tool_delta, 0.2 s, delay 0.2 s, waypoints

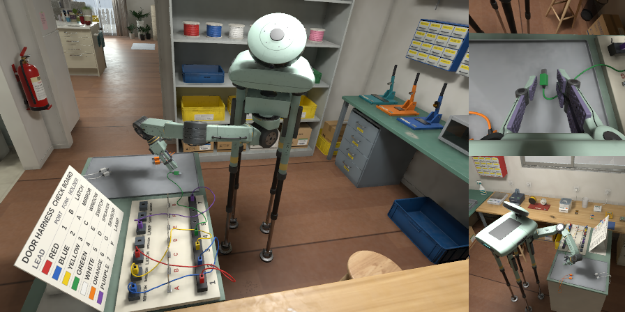R -260 795 1134, 58 80 -14, 5 -21 -98, 36. Base. Camera 861, 4 54 84, 100 -7 0

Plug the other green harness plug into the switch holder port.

R484494528500499499501 B500500500
